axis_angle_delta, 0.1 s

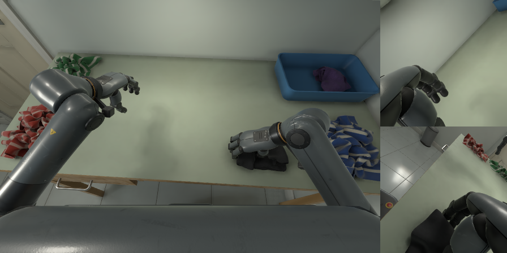R 321 -187 819, 1 -5 -100, 13 99 -4, 55, tips 16 8 123, 26 79 125, 6 79 124, -16 80 121. L 467 198 932, 15 -6 -99, -93 34 -16, 54, tips 17 -11 123, 27 -82 125, 6 -82 124, -16 -82 121. Base. Head 0 60. Camera 116 0 1370, 50 0 -87, 0 -100 0

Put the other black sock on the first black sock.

right position: 0.0 0.1 -0.3; rotation: 0.98 0.07 0.16 0.9; gripper: 3.8; thumb: 0.1 0.2 0.0; index: 0.0 -0.5 0.0; middle: 0.0 -0.5 0.0; ring: 0.0 -0.5 0.0
left position: 0.1 0.0 0.0; gripper: 5.4; thumb: 0.0 0.0 0.0; index: 0.0 0.0 0.0; middle: 0.0 0.1 0.0; ring: 0.0 0.0 0.0
base: 0.0 0.0 0.0
head: 0.0 -0.1
